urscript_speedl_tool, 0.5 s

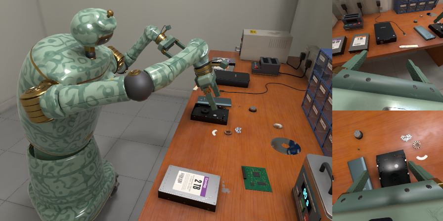R 200 429 848, 41 90 -12, -28 0 -96, 110. L 83 380 1312, 79 49 -38, -54 24 -81, 110. Camera 501, 0 49 87, 100 -1 0

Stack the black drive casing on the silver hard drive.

speedl(in_tool([-0.044, 0.019, -0.016, -0.01, -0.07, 0.02]), a=5) # right
rq_move(0) # right
speedl(in_tool([0.000, 0.000, 0.000, 0.00, 0.00, 0.00]), a=5) # left
rq_move(0) # left
